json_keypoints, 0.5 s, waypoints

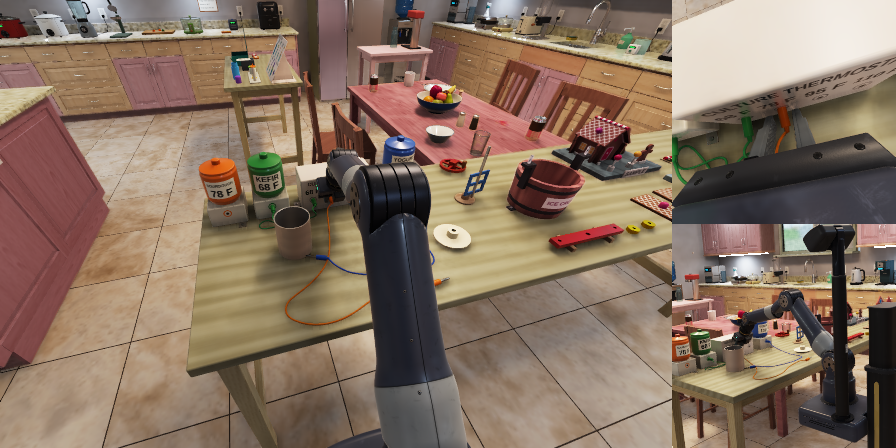R 771 -41 58, 56 1 -83, 3 -100 1, 26. Base. Head -14 40. Camera 24 133 588, 74 -19 -64, -24 -97 0
{"arm": {"points": [703.5, -42.1, 157.2, 770.5, -18.6, 57.9, 771.9, -64.3, 58.5]}, "base": [0.0, 0.0, 0.000], "head": [-0.246, 0.694]}

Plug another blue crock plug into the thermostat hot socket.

{"arm": {"points": [696.9, -41.8, 168.1, 764.1, -17.0, 68.9, 766.0, -64.3, 69.6]}, "base": [-0.2, 0.0, 0.000], "head": [-0.249, 0.694]}
